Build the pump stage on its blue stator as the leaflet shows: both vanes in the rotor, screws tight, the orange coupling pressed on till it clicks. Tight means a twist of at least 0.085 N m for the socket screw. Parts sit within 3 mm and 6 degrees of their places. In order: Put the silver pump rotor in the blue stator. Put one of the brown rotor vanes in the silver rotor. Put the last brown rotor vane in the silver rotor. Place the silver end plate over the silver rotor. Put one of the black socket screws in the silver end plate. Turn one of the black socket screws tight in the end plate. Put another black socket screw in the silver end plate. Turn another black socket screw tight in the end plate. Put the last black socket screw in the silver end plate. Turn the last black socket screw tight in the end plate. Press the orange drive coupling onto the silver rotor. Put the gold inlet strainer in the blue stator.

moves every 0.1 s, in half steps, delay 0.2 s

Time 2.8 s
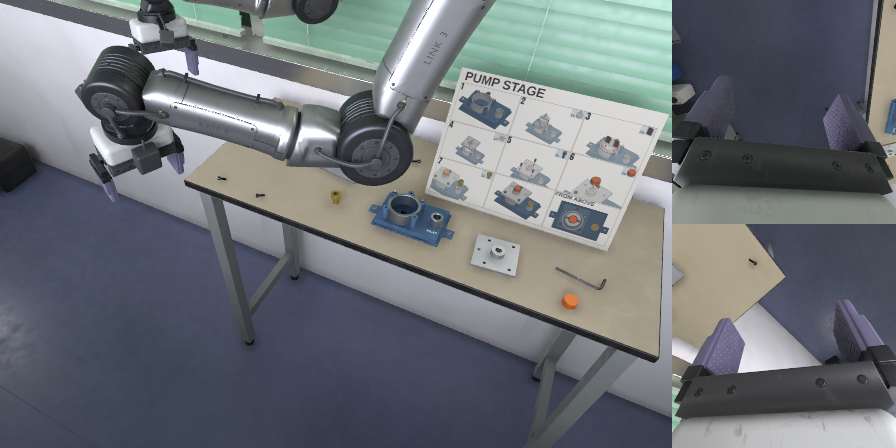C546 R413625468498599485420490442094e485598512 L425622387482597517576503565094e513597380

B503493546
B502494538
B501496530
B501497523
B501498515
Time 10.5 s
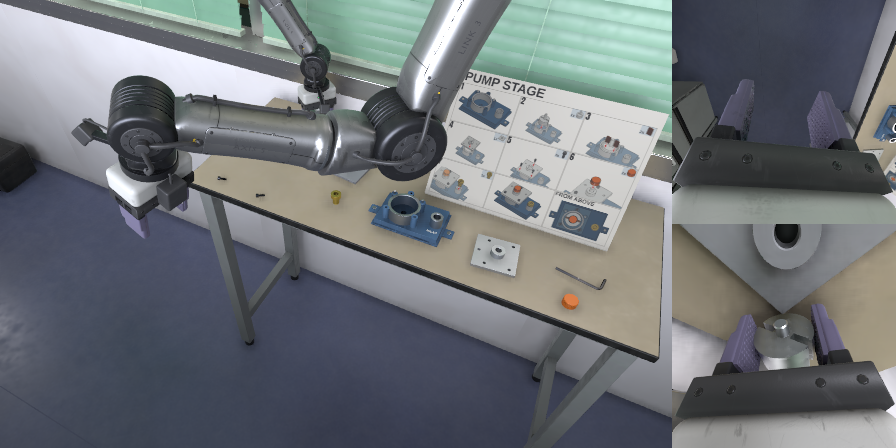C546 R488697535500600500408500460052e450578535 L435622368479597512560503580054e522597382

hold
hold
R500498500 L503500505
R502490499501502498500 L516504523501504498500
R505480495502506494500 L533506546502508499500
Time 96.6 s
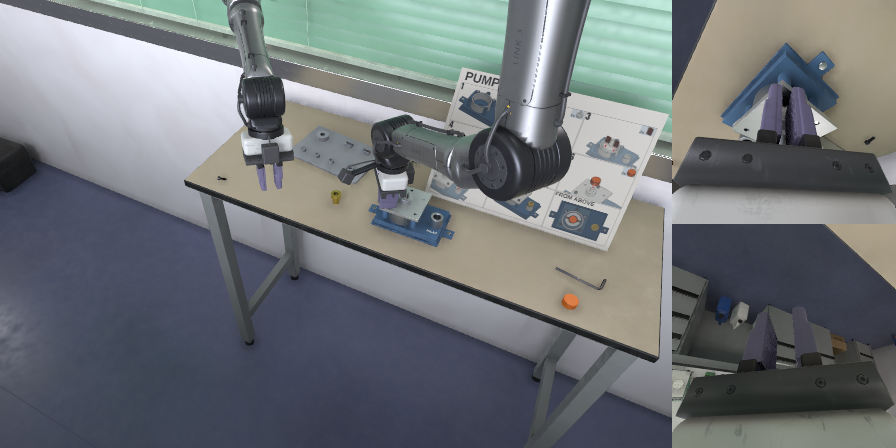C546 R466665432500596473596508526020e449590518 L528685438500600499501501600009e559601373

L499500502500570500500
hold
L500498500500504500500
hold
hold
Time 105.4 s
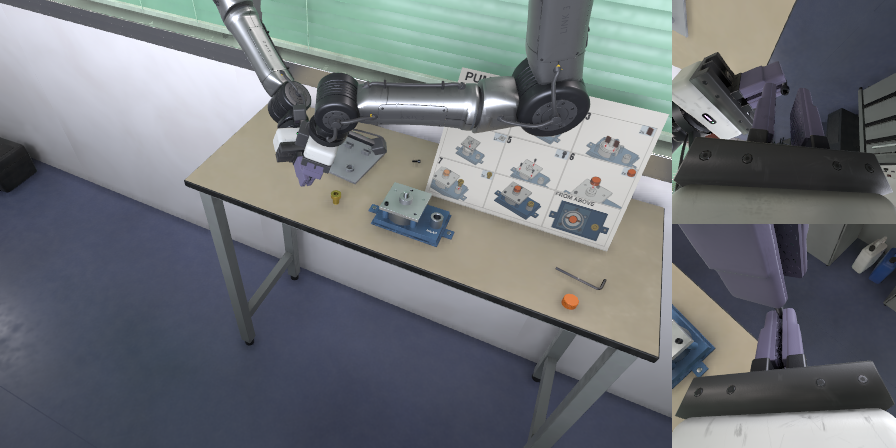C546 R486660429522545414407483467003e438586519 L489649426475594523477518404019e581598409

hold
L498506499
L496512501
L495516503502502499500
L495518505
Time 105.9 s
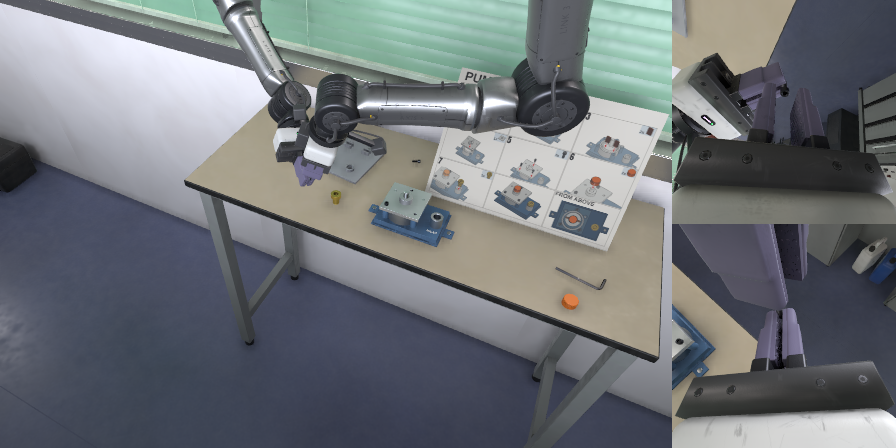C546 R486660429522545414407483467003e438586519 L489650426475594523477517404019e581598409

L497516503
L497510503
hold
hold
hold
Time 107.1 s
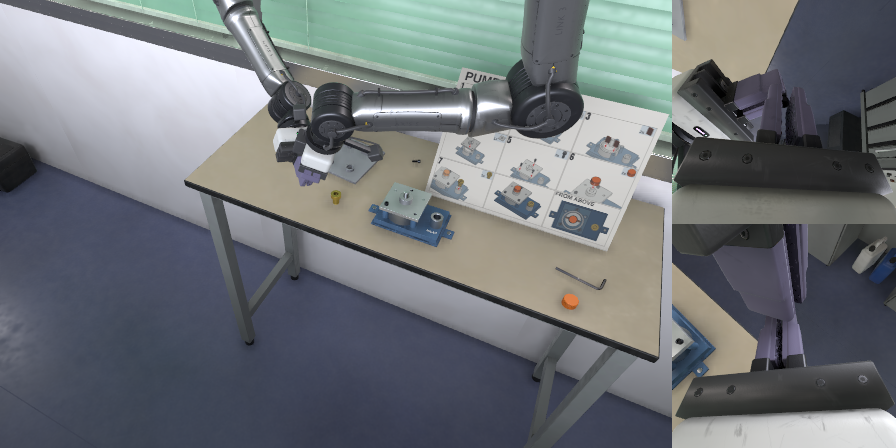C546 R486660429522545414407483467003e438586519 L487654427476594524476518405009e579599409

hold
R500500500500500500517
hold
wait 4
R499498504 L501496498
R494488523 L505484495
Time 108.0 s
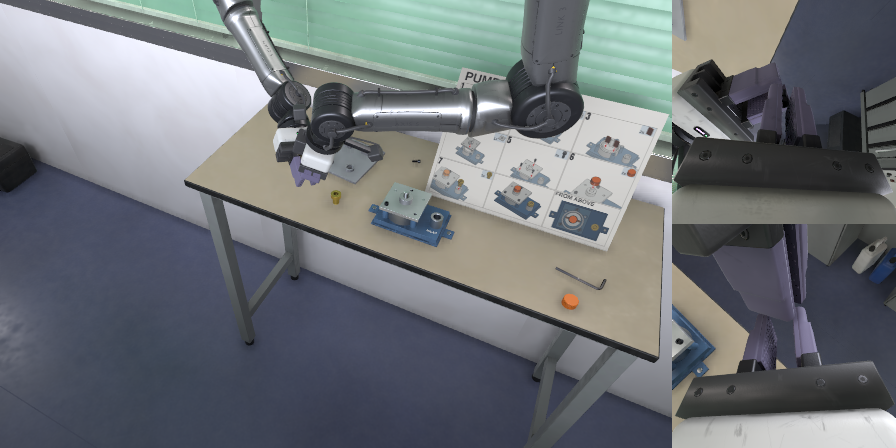C546 R486660429522545414407483467020e438586519 L487654427476594524476518405009e579599409

R488482536 L510474494500498500500
R483488524505500504500 L513484497501494498500
R482500499511502505500 L517500499501492496500
R483504487513502506500 L521510500500490494500
R480506488513502506500e538498521 L520510502500488494500
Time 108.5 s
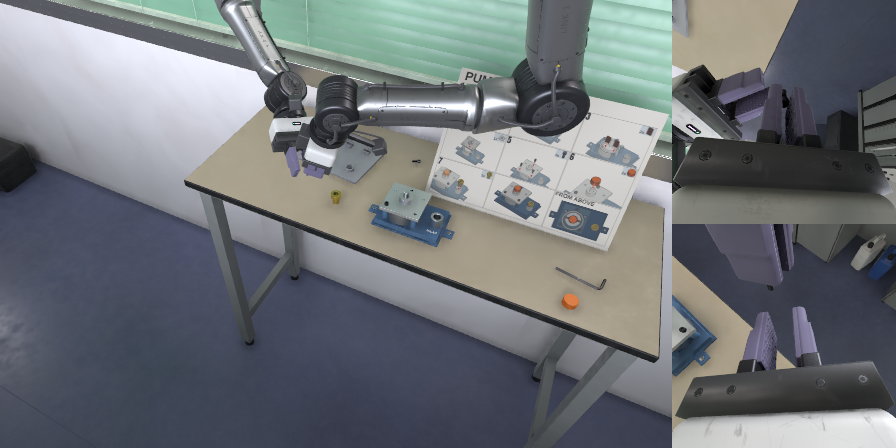C546 R483658434521548415407482467020e436583523 L489650426476594524479519404009e581598409

R478504490513502506500e524500511 L518510503499488496500
R476502481513502506500 L522512502500486494500
R470504479516502509500 L531516500500482492500
R460510479522502512500 L533520501500478492500
R460512481526502511500 L536520504500478492500
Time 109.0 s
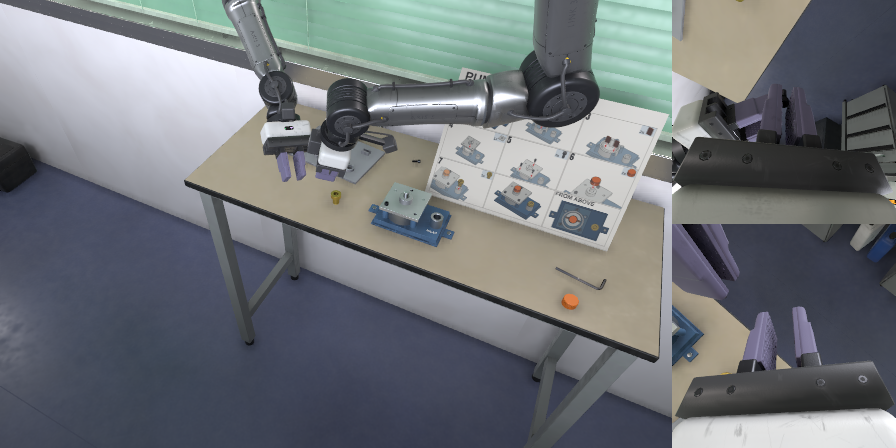C546 R478659430517558421408482466020e441583526 L495653427478595521491520402009e585596412

R464510480526502509500 L538520504498478491500
R460510479526504511500 L539520502499476489500
R443514467537506516500 L555532503498466485500
R420518453551506525500 L581544506497452481500
R413516449553506525500 L598552506495440480500
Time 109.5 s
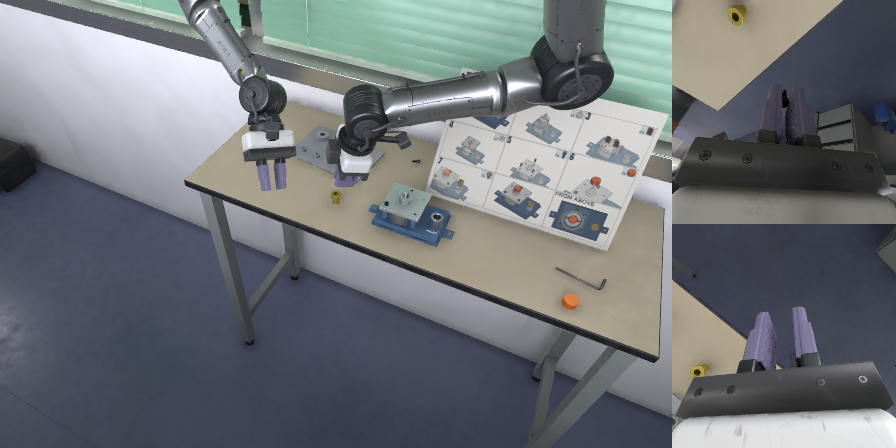C546 R467662425508576435409479465020e422583510 L505659427482597517513519403009e591592419

R430512462546504521500 L606556507493436479500
R456508478532504513500 L609558510493434481500
R481502486 L608556507490432483500
L593548507490440485500
R499500502 L572538510491454487500
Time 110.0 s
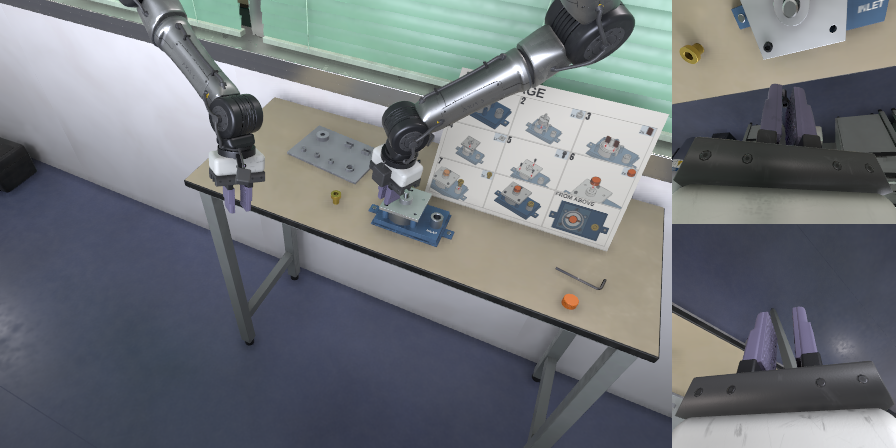C546 R450665415491594467411478460020e410583488 L530673429493600506564509424009e600581434

L541522503493474494500
L519508499497488497500
L504502499
hold
hold
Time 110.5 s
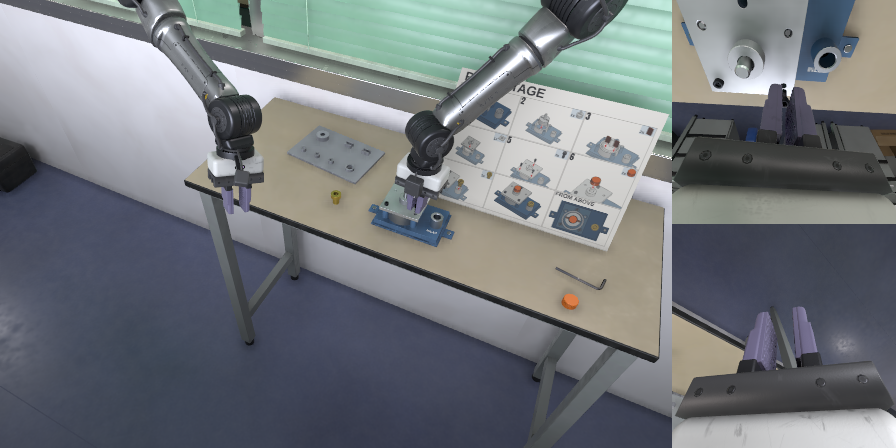C546 R450665415491594467411478460020e410583487 L544679430500600499584500445009e600575444

L500500500502502501500
L498504499
L498508499504500499500
L498512501
L499510502502500499500
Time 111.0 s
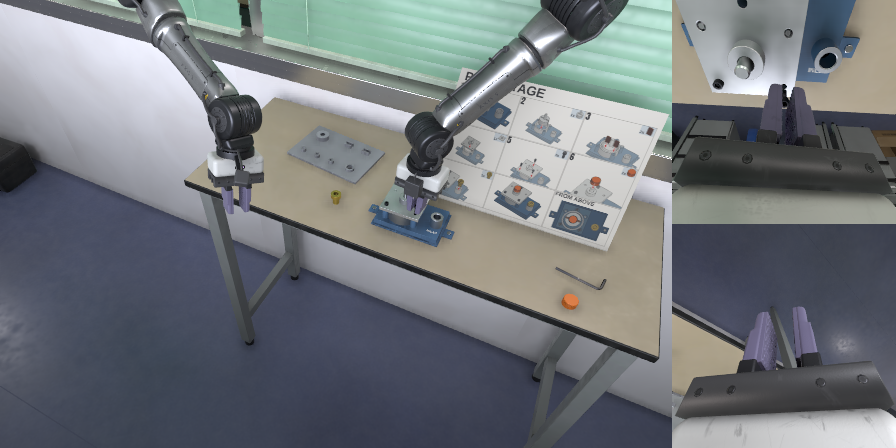C546 R450665415491594467411478461020e410583487 L543680430500600500583500445009e600575443

L499508502
L500506500
hold
L500500500
hold
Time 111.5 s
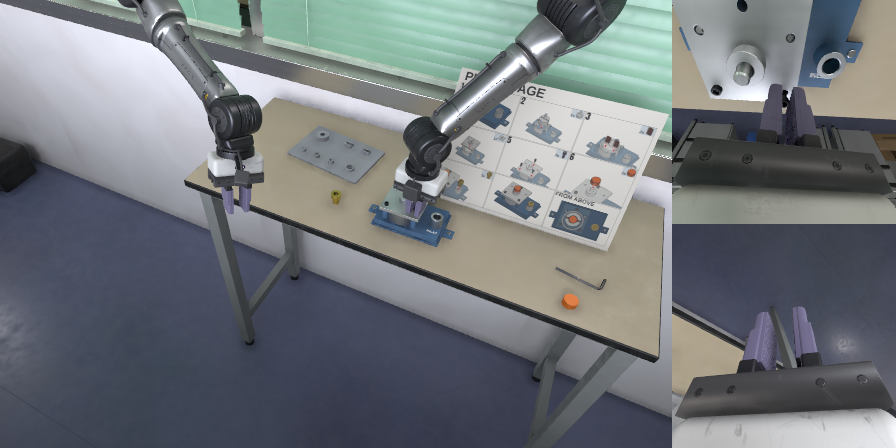C546 R450665415491594467411478461020e410583487 L543682430501600502583500445009e598577442

hold
L500502500
L500506500
L500510500
L500510500
L500508500
hold
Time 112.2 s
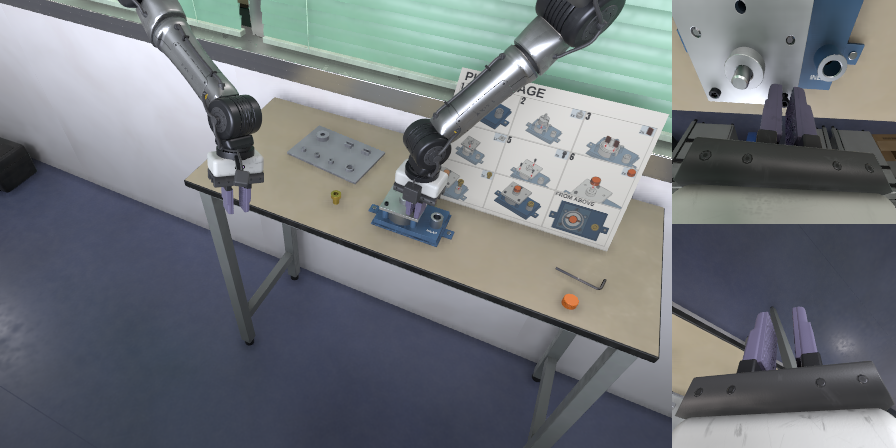C546 R450665415491594467411478461020e410583487 L543684430501600502583500445009e598578442

hold
L498502499499548502500
L498500499497598503500
L498500499497624503500
L498500499499624502500
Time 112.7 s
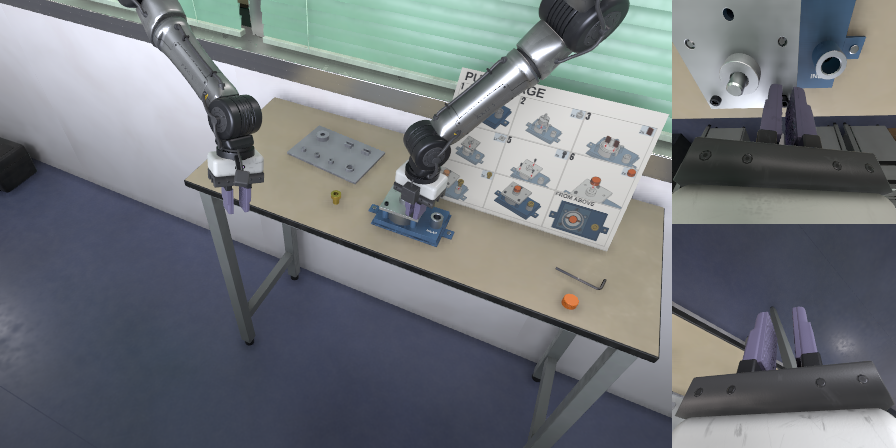C546 R450665415491594467411478461020e410583487 L543684430501600501570501428009e599579440

L498500499499626502500
L498500499499626502500
L498500501499626502500
L498500501500626500500
L498500501499626502500
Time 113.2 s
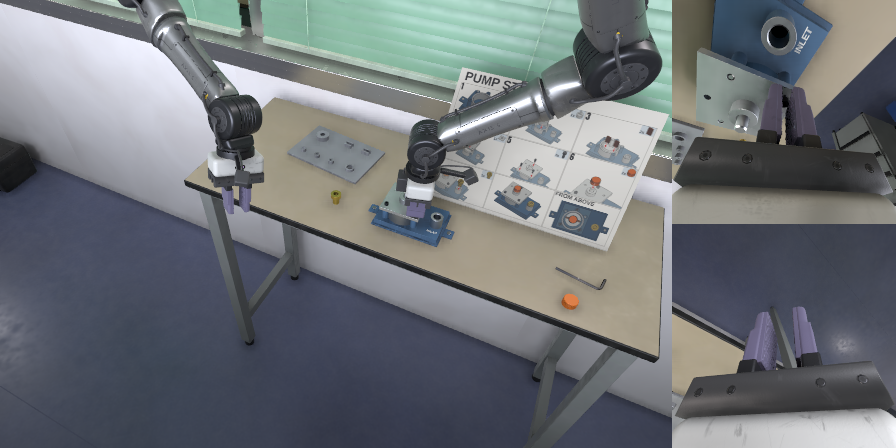C546 R450665415491594467411478461020e410583487 L543684430500600500468500405009e604586415

L498500499499626502500
L498500499499626502500
L498500499500626500500
L498500501500626500500
L498500501499624502500
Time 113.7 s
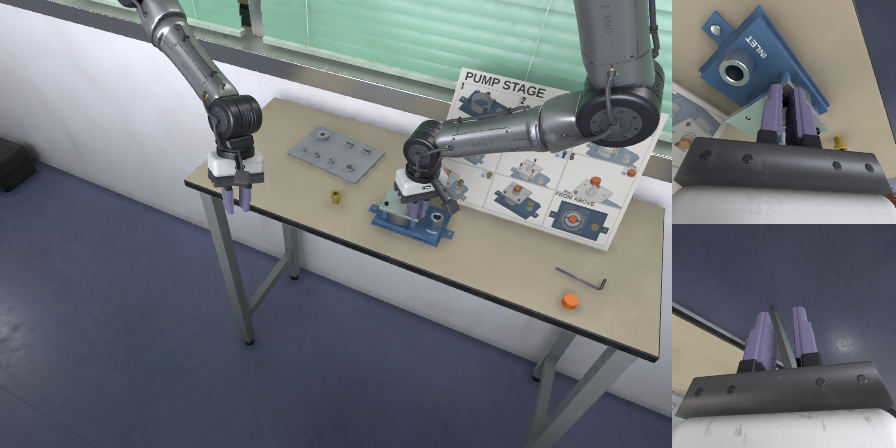C546 R450665415491594467411478461020e410583487 L543684430500600500401500485009e599591393

L498500501499624502500
L498500501500626500500
L498500501500626500500
L498500501502626501500
L498500501502626501500
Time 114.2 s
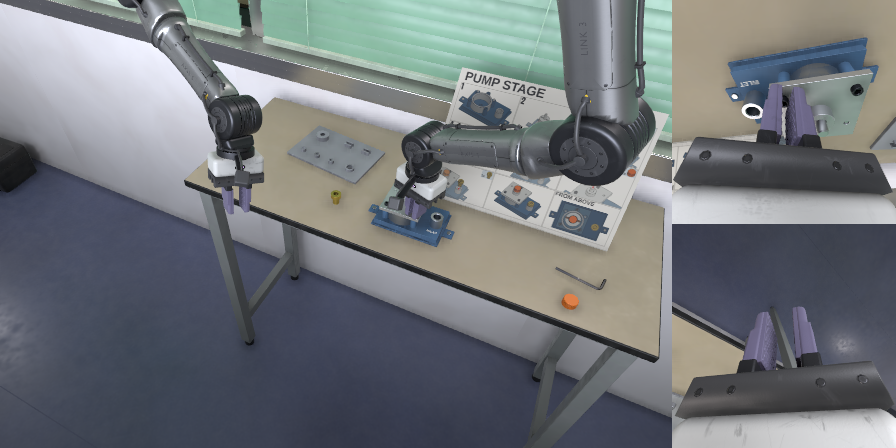C546 R450665415491594467411478461020e410583487 L543684430500600500442500581009e588595377

L498500501499624502500
L498500501499624502500
L498500501502626501500
L498500501500626500500
L498500501500618500500
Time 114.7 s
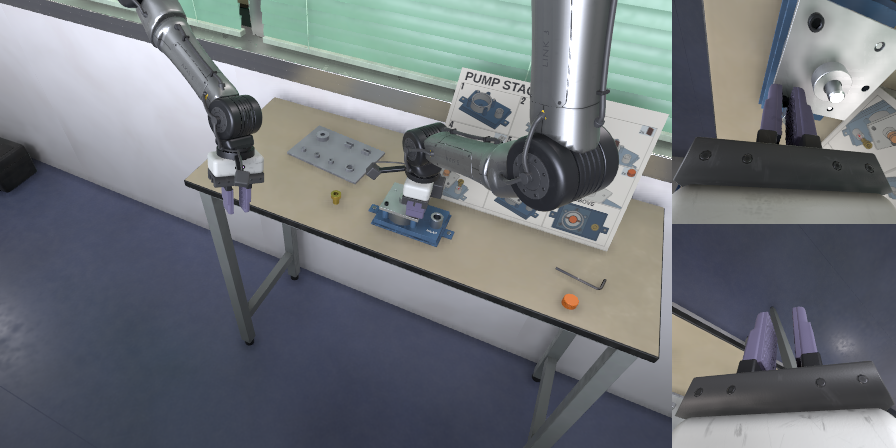C546 R450665415491594467411478461020e410583487 L543684430500600500546500589009e571597365

L500500500500576500500
L500500500500532500500
hold
hold
L498500499500500500510
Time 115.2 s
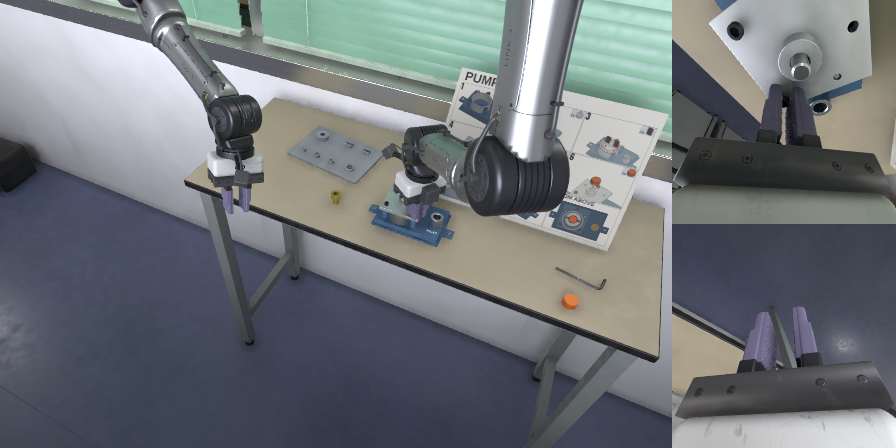C546 R450665415491594467411478461020e410583487 L543684430500600500591500541009e555597361

L498500499500500500507
hold
hold
L500500500500492500500
L499500502500452500500
L501500502502410501500
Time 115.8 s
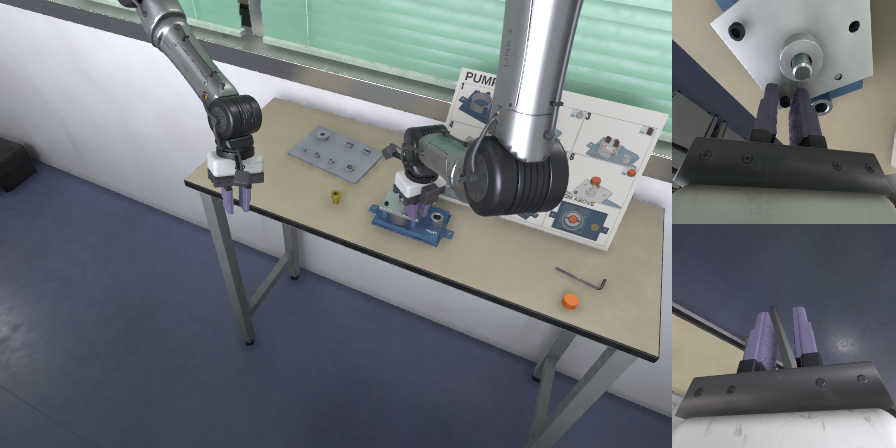C546 R450665415491594467411478461020e410583487 L543684430500600500591500541016e554597361

L504500501500386500500
L502500499500382500500
L500500500500380500500
L502500501500380500500
L502500501500382500500
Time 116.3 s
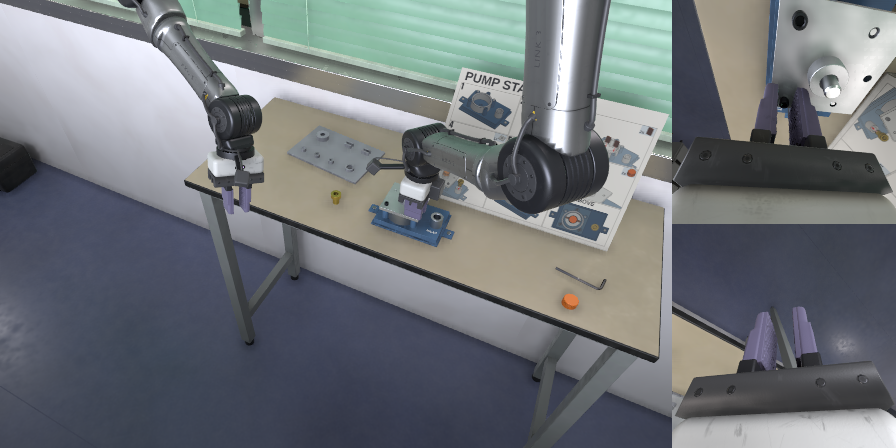C546 R450665415491594467411478461020e410583487 L543684430500600500540500592016e569597365

L500500500499382502500
L500500500500382500500
L500500500500382500500
L500500500498382499500
L500500500498380499500
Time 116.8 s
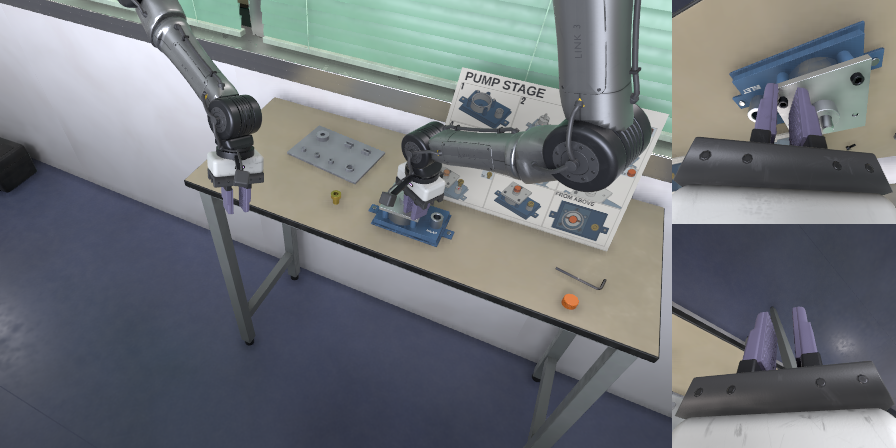C546 R450665415491594467411478461020e410583487 L543684431500600501440499580016e586595376

L499500502500380500500
L500500500500380500500
L500500500500382500500
L499500502500382500500
L500500500498382499500
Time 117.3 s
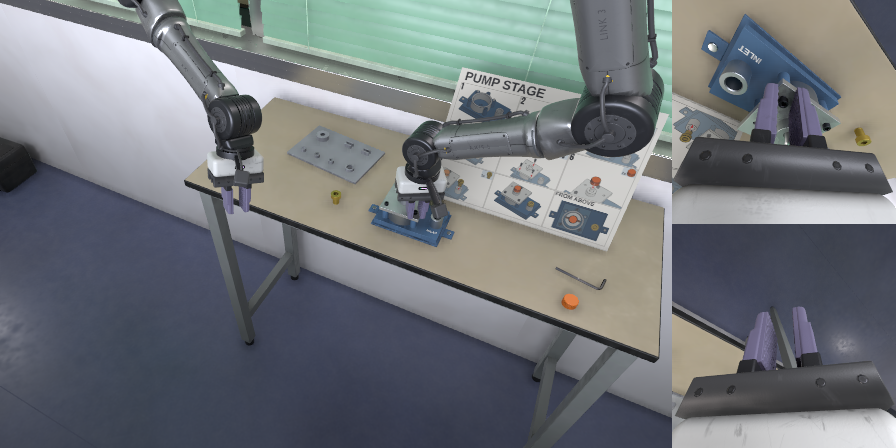C546 R450665415491594467411478461020e410583487 L543684430500600501401500486016e598592391

L499500502498382499500
L500500500500382500500
L500500500500380500500
L500500500500380500500
L499500502498382499500
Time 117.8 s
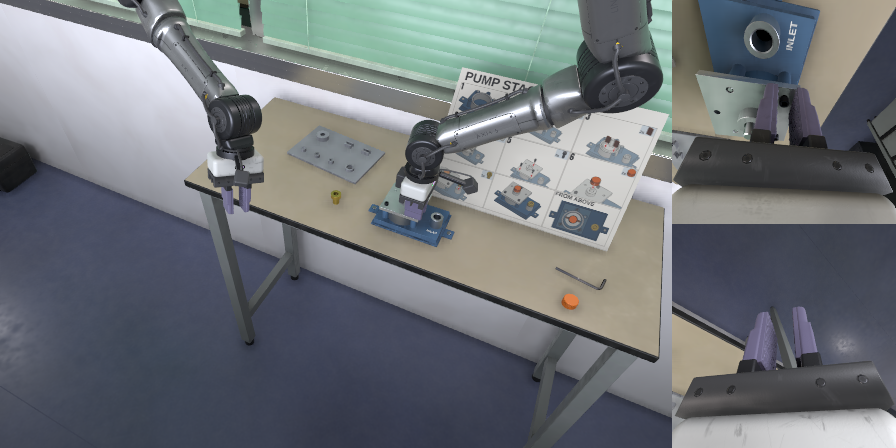C546 R450665415491594467411478461020e410583487 L543684431500600501463501407016e604587411

L500498500498382499500
L498498499500382500500
L498500499500380500500e460472591
L500500500500388500500
L502500501498428499500
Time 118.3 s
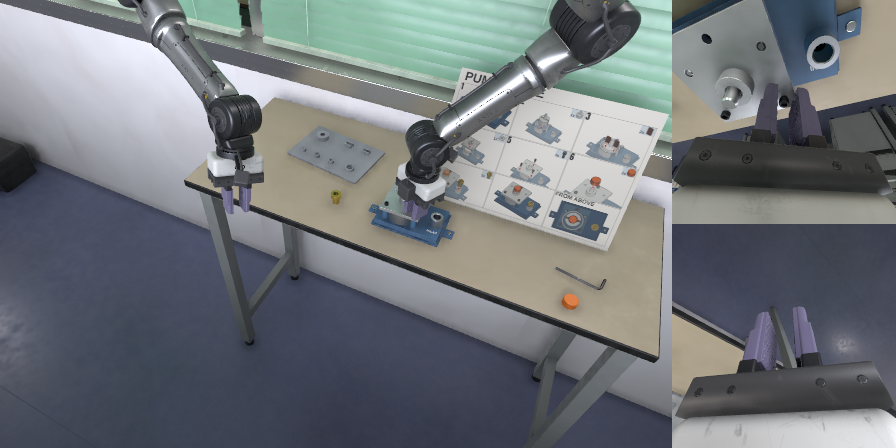C546 R450665415491594467411478461020e410583487 L543684430500600501563501422016e600580436

hold
hold
L498500499
hold
hold
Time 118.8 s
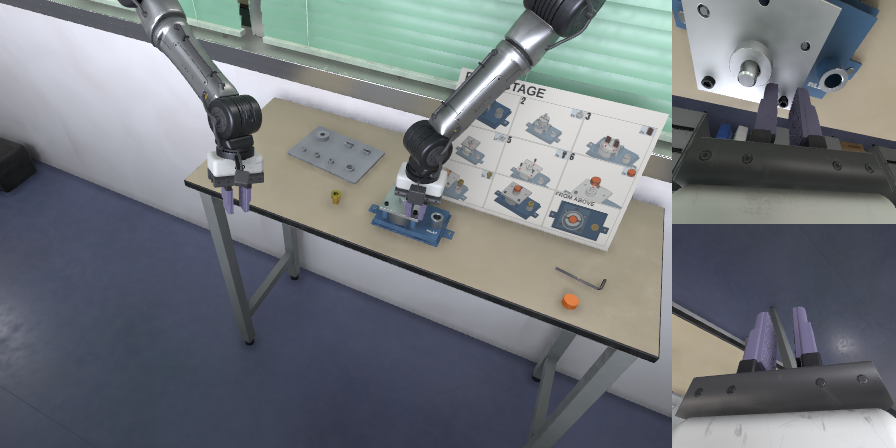C546 R450665415491594467411478461020e410583487 L544684430500600500594500465016e594576447

L498500499
hold
L498500501
hold
hold
hold
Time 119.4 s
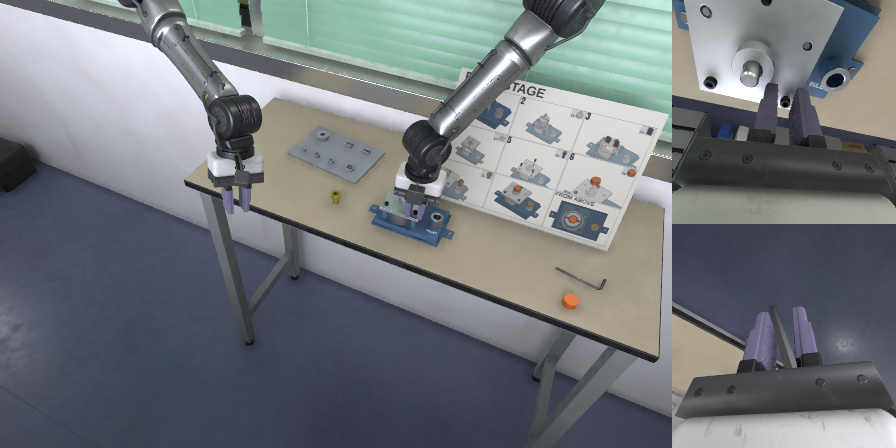C546 R450665415491594467411478461020e410583487 L543684431500600500594500465016e594576448

L501500498500500500484
hold
hold
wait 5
L498500501502524501500
L496500501502570501500
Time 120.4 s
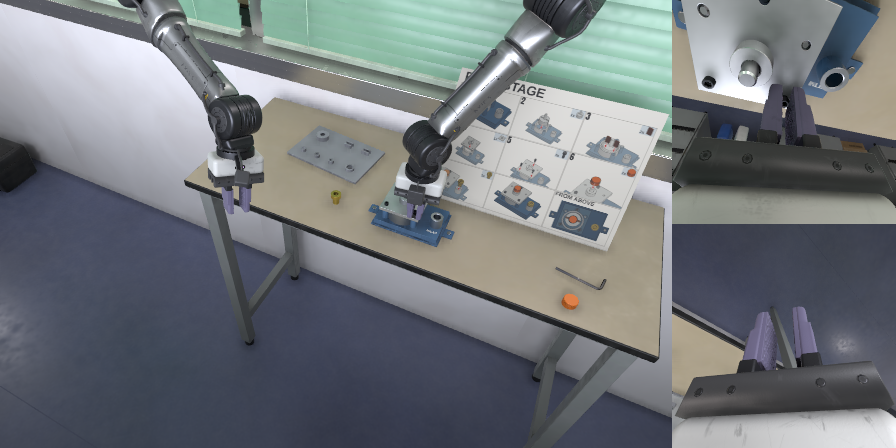C546 R450665415491594467411478461020e410583487 L543684430500600500594500465008e594576447

L496500501500606500500
L496500501499620502500
L498500501499624502500
L498500501499624502500
L498500501500622500500
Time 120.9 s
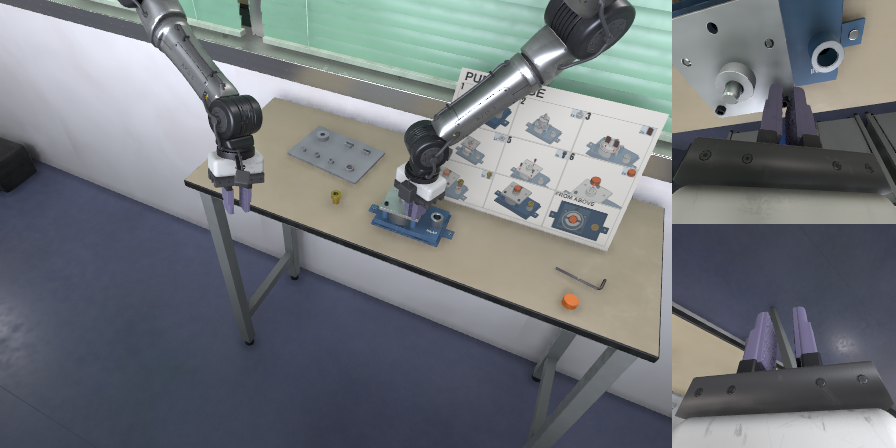C546 R451665415491594467411478461020e410583487 L543684430500600500556500417008e601581434

L498500501500622500500
L498500501501622502500
L498500501501622502500
L498500499500622500500
L496500499500622500500
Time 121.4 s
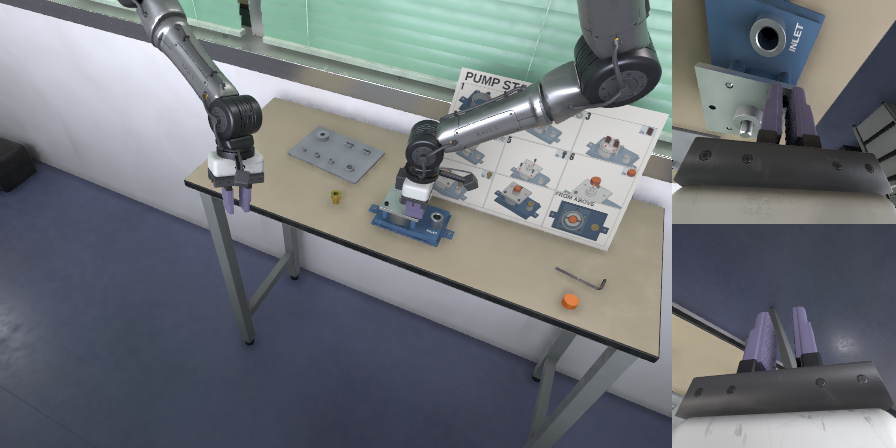C546 R450665415491594467411478461020e410583487 L543684431500600500453500412008e604588410

L496500499499624502500
L496500499499622502500
L496500499499622502500
L496500499499622502500
L496500499499624502500
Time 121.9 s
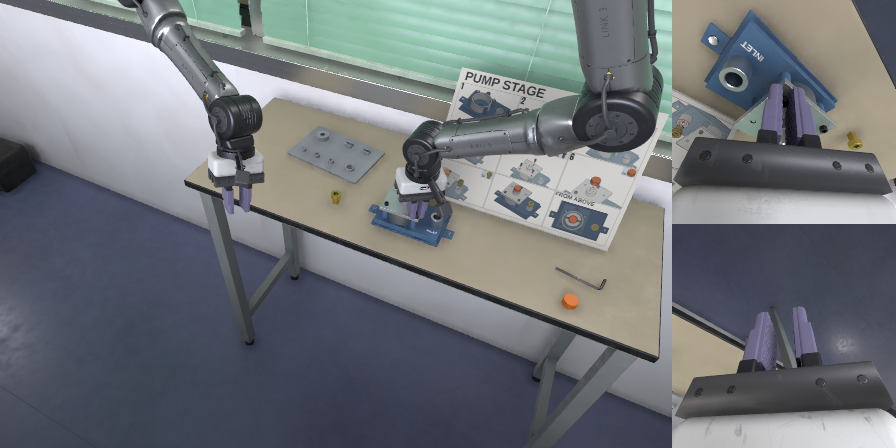C546 R451665415491594467411478461020e410583487 L543685431500600500400500499008e597593390

L496500499500624500500
L496500501502622501500e437512441
L496500501501622502500
L494500500501622502500
L496500501499622502500
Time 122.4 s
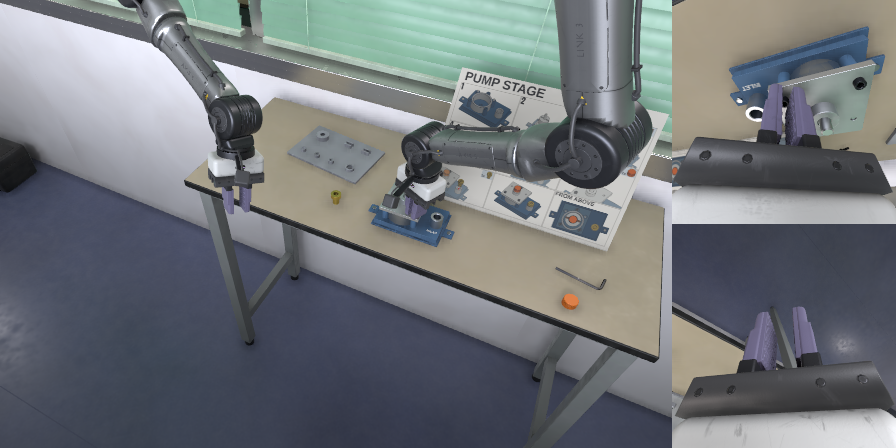C546 R450665415491594467411478461020e410583487 L544685430501600500451500587008e584596374

L496500501499622502500
L496500501502622501500
L495500503502624501500
L495500503499624502500
L496500501499596502500
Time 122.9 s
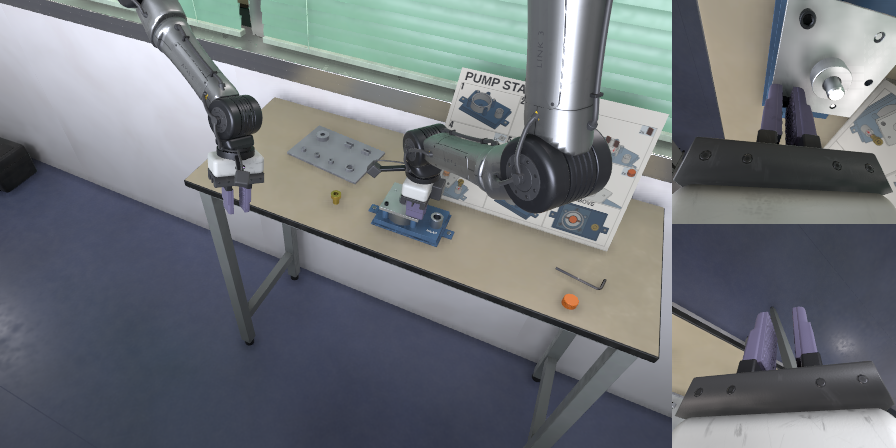C546 R450665415491594467411478461020e410583487 L544685430500600500553500585008e566597364

L496500501502550501500
L496500501502516501500
hold
hold
L496500501500500500510
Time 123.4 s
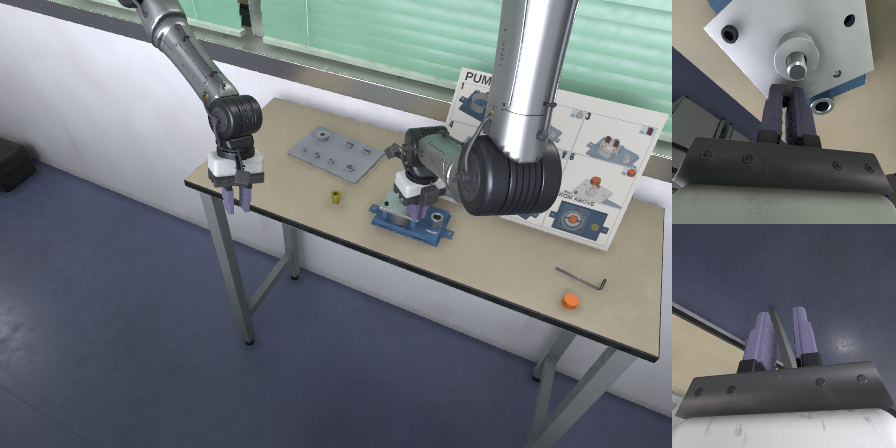C546 R451665415491594467411478461020e410583487 L543685430500600500594500535008e552597360

L496500501499500502508
hold
hold
hold
hold
L501500502500474500500
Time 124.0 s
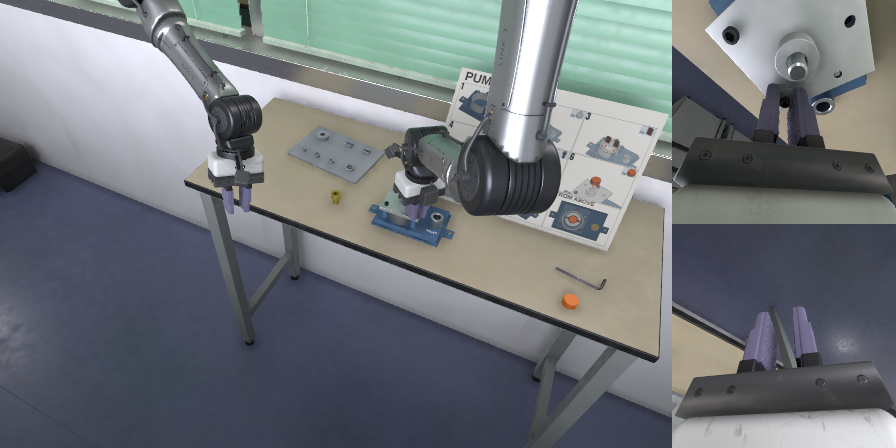C546 R450665415491594467411478461020e410583487 L543685430500600500594500535016e552597360

L501498502501428498500
L502498501501392498500
L502500499500380500500
L500502500499378502500
L500500500500378500500
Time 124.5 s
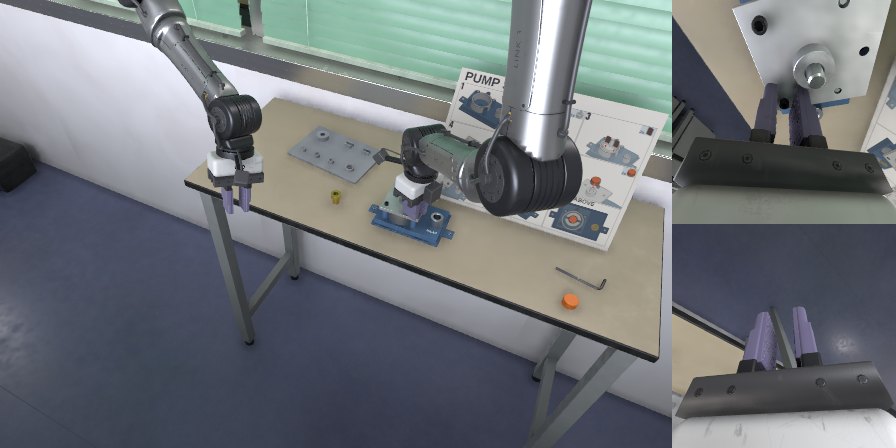C546 R450665415491594467411478461020e410583487 L543684431501600500571499571016e561597362

L500500500500378500500
L500500500500378500500
L500500500500378500500
L500500500500380500500
L500500500498380501500
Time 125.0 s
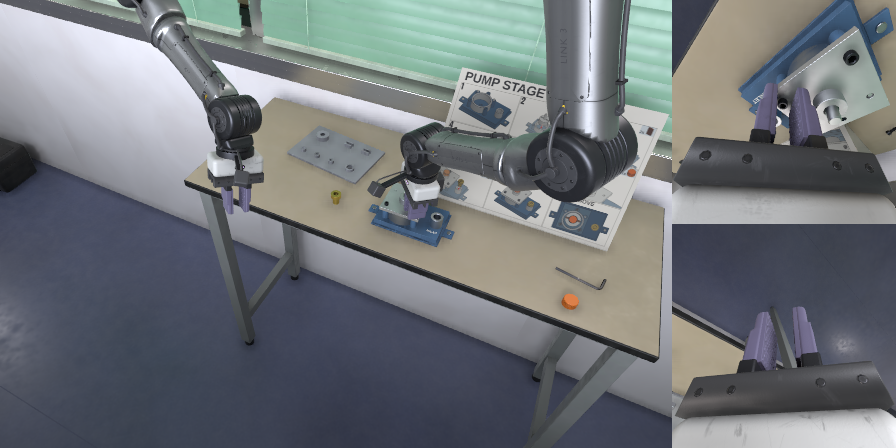C546 R450665415491594467411478461020e410583487 L543685431500600501471499596016e581596371

L502500501498378499500
L500500500500378500500
L498500499500378500500
L499500502500378500500
L499500502500378500500
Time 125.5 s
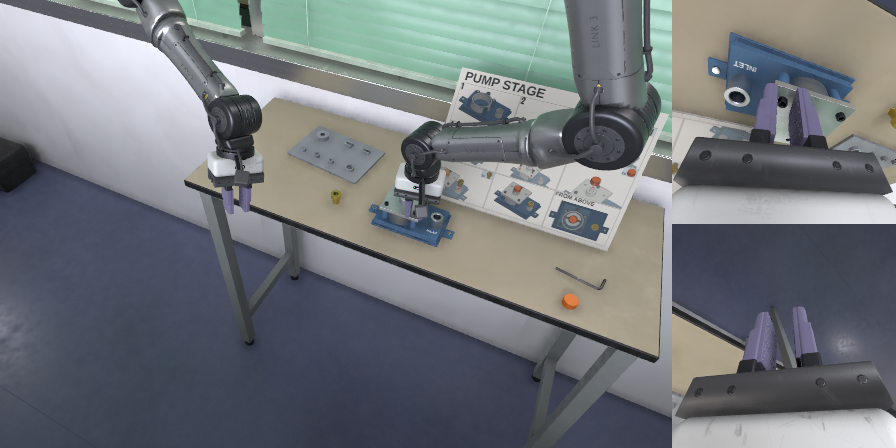C546 R450665415491594467411478461020e410583487 L543685430500600501402500520016e594594385

L500500500500378500500
L500500500498378499500
L499498502498378499500
L499498502500378500500
L500500500500378500500
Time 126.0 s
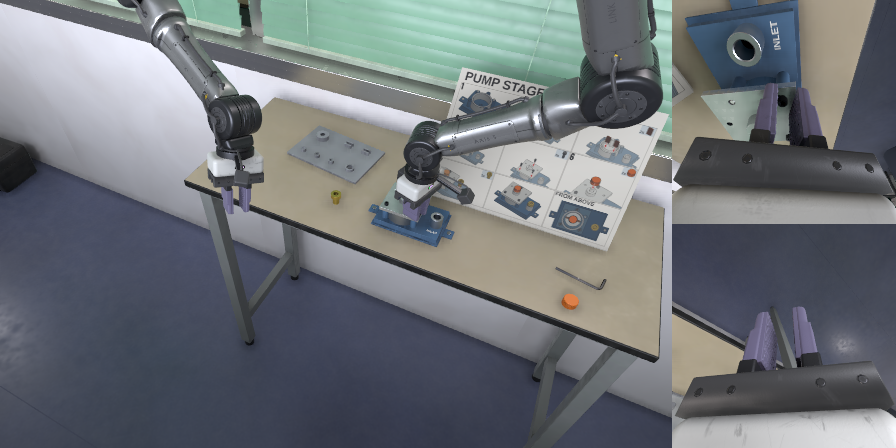C546 R450665415491594467411478461020e410583487 L543685430500600501437500422016e603589404

L500500500500380500500
L499500502498380499500
L500500500498378499500
L500500500500378500500
L498500499500380500500
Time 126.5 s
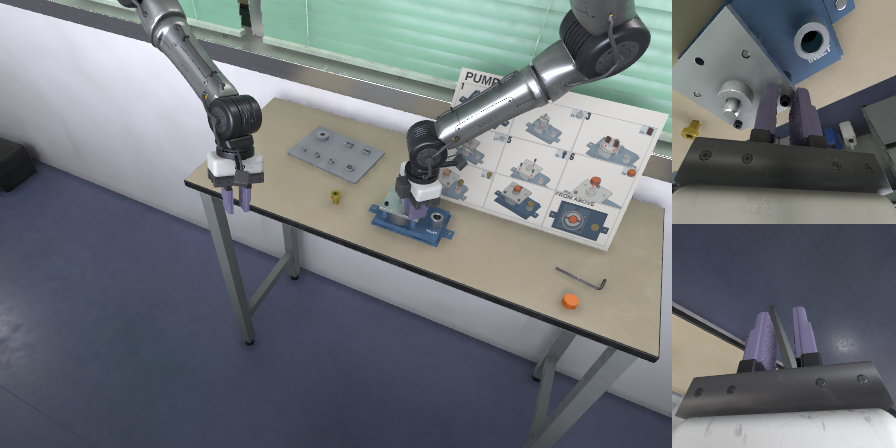C546 R450665415491594467411478461020e410583487 L543685430500600500539501408016e602582429

L498500499500406500500
L499500502498450499500
hold
hold
hold
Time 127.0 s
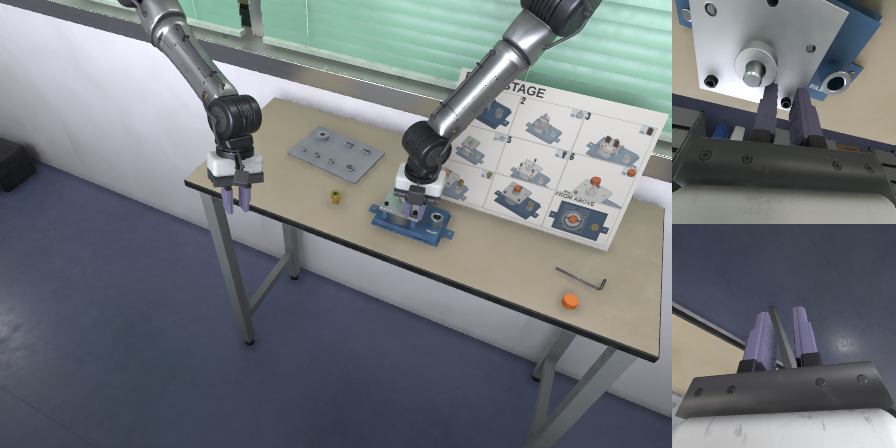C546 R450665415491594467411478461020e410583487 L543685431500600500595500470016e593576449

L498500499500502500484
hold
hold
hold
hold
hold
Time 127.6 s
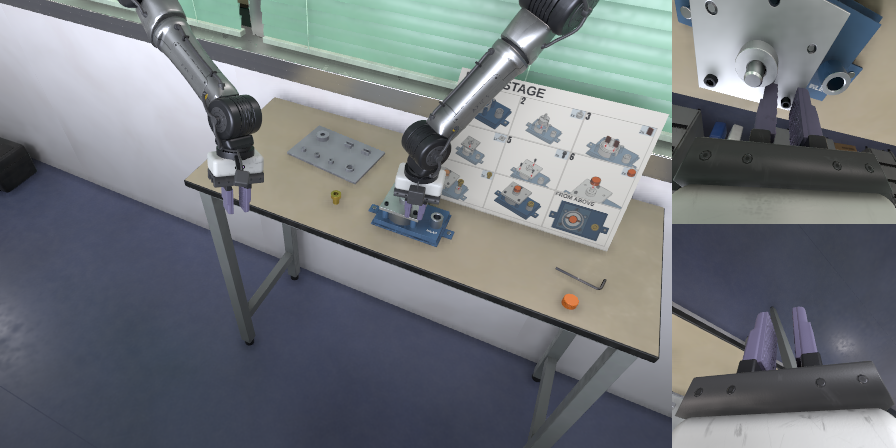C546 R450665415491594467411478461020e410583487 L543685431500600500595500470014e592576449

hold
hold
L496500501502524501500
L496500501502570501500e539520440
L496500501499608502500
L496500501499622502500
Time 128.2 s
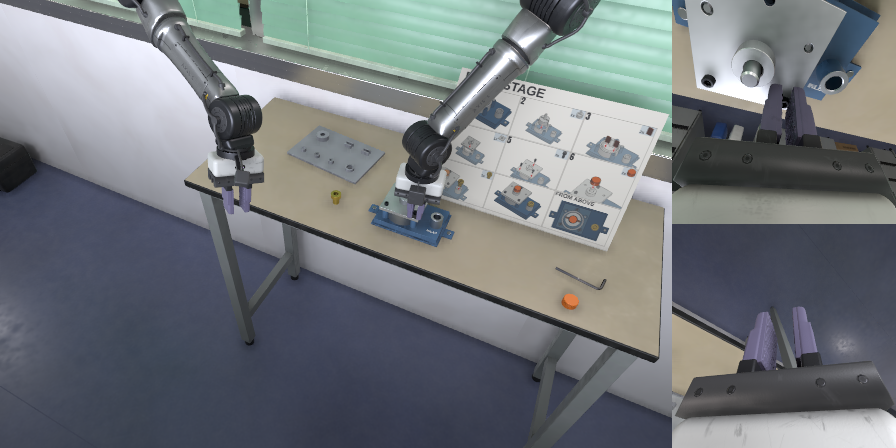C546 R450665415491594467411478461020e410583487 L543685430500600500594500465009e593576448

L496500501499624502500
L496500501501624502500
L496500501501624502500
L496500501500624500500
L496500501499624502500
